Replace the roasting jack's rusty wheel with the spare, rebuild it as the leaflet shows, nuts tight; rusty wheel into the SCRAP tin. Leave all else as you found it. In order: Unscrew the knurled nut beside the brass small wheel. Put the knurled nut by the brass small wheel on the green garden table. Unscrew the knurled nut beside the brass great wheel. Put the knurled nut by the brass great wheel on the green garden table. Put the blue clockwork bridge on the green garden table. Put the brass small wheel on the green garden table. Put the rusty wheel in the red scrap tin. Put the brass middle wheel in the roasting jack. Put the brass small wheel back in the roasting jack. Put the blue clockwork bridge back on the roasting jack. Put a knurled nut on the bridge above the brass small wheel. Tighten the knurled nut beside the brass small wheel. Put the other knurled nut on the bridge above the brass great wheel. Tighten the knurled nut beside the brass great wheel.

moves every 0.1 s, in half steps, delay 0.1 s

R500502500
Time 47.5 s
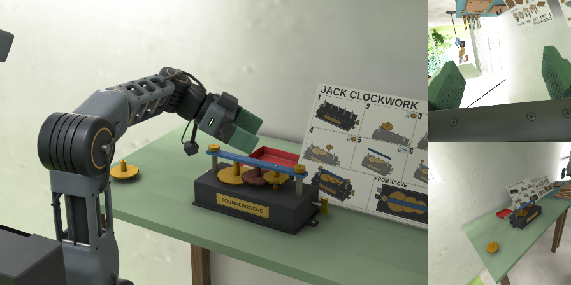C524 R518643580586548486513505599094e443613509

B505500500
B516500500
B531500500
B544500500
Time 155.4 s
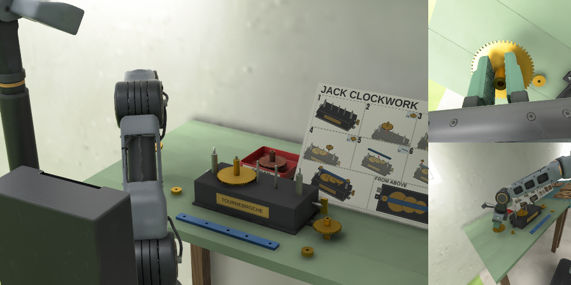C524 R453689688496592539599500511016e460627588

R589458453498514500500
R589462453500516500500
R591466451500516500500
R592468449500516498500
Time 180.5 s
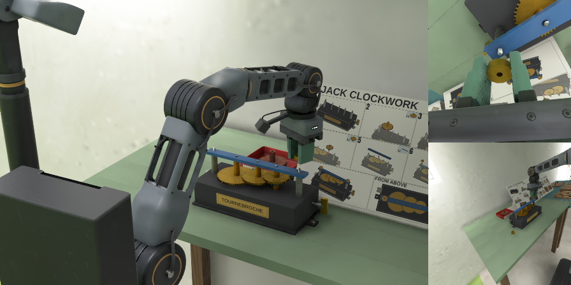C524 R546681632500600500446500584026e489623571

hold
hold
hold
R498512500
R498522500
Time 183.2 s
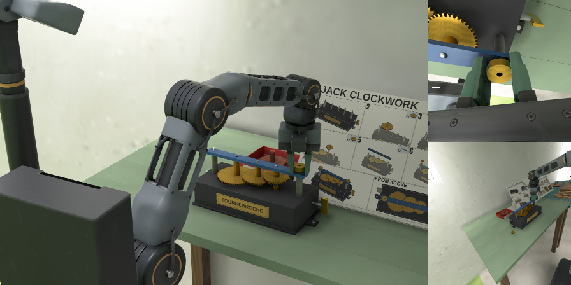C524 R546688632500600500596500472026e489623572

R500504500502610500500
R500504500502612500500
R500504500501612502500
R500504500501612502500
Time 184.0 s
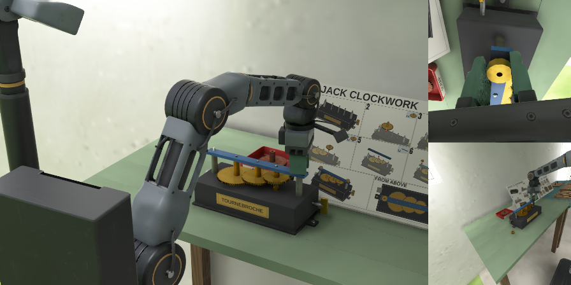C524 R546688632500600499462499407026e489623572

R502504500504612501500
R502504500502610499500
R502504500502610499500
R502506500502606500512
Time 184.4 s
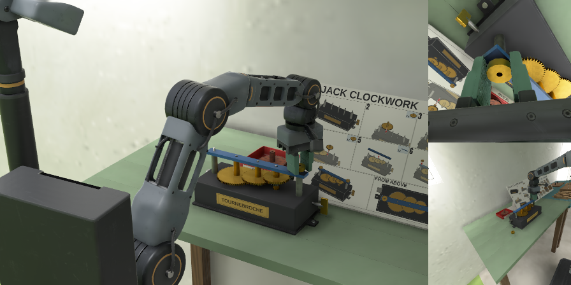C524 R546688632500600499406500466026e490623572

R500506498502572500500
R500506498500532498500
R500506498500494500500
R500504498500462500500
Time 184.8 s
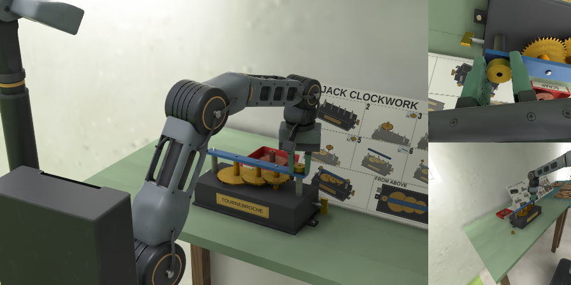C524 R546688632500600500402500519026e489623572

R500504498500428500500
R500504498500402500500
R500504500500390498500
R500502500500388498500
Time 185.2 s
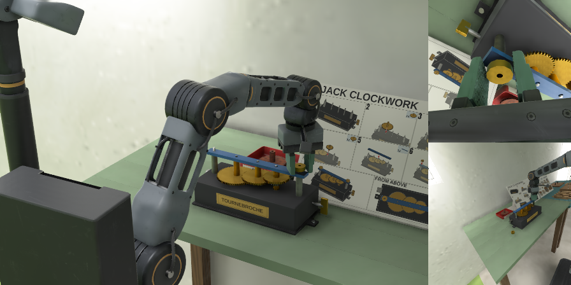C524 R546688632500600500404500471037e490623572

R500502500499388498500
R502502500498390500500
R500502500500390500500
R500502500500390500500
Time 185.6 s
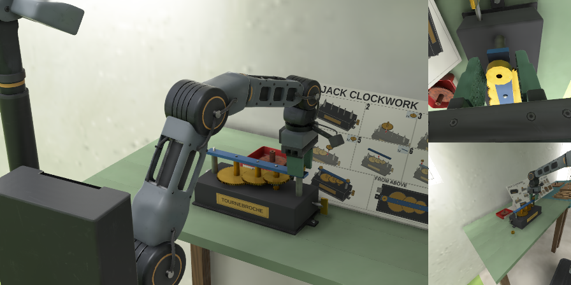C524 R546688632500600500458500409038e489623572

R500500500500390500500
R500502500498390500500
R500502500499390498500
R500502500500390498500
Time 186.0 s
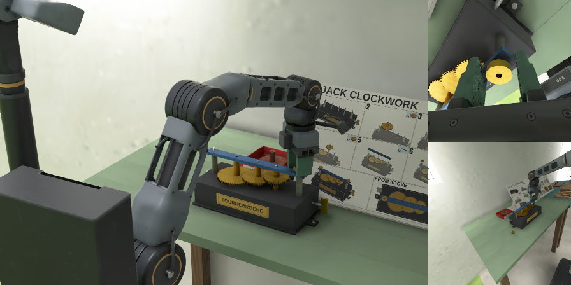C524 R546688632500600500539500408038e490623572

R500500500500388500500
R500502500498388500500
R500502500498390500500
R500502500500390500500
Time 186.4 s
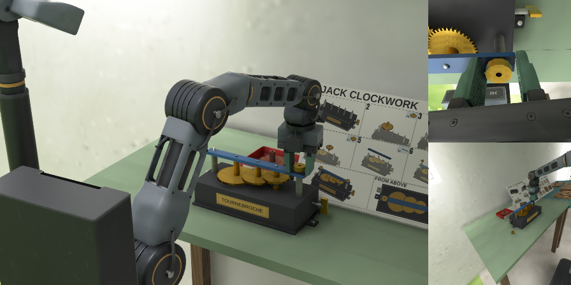C524 R546688632500600500595500467038e489623572

R500502500500390500500
R500502500500390498500
R500500500500390498500
R500500500498390500500
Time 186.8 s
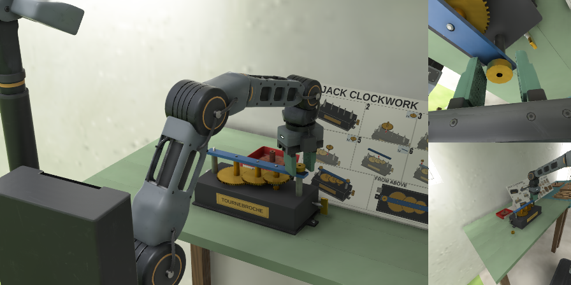C524 R546688632500600500588500548038e489623572

R500502500498390500500
R500504500500390500500
R500502500500390500500
R500500500500392498462
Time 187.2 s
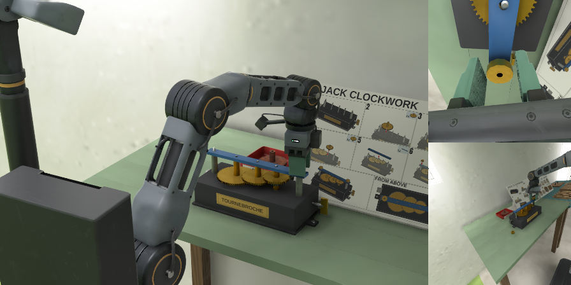C524 R546688632500600500523500597038e490623572

R500502500500402498500
R500502500500418500500
R500502500500452500500
R500502500500484500500
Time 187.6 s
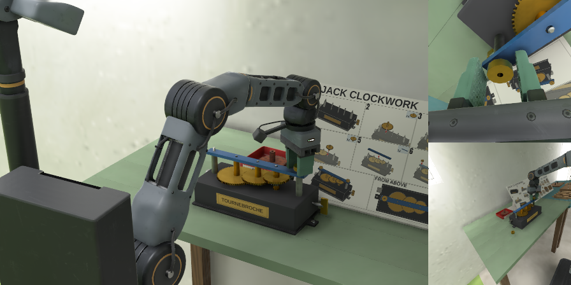C524 R546688632500600500452500588038e489623572

hold
hold
hold
hold
R500502498500546500500
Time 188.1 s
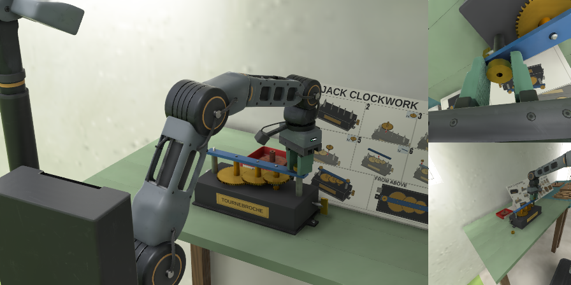C524 R546688632500600500446500584028e489623572

R500502498500592500500
R500502498500610500500
R500502500500612502500
R500502500500610502500
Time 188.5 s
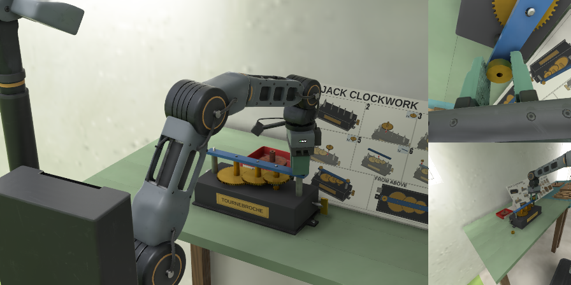C524 R546688632500600500509500600028e489623572

R500502500502610500500
R500502500502610500500
R500502500502610500500
R500502500502610500500
